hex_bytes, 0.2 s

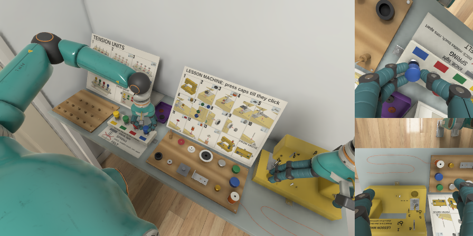R 339 411 142, 0 100 0, -90 0 44, 126, tips 0 -75 146, 12 74 147, -12 74 147. L -106 585 449, 0 100 0, -100 0 -2, 16, tips 0 17 146, 12 -16 146, -12 -16 146. Base. Camera 656, 4 75 66, 100 -6 0

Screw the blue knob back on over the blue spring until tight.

800800800800800800000800800800800800800800800800800800800800800800FD58008248138007DB8128007EB80B800800800
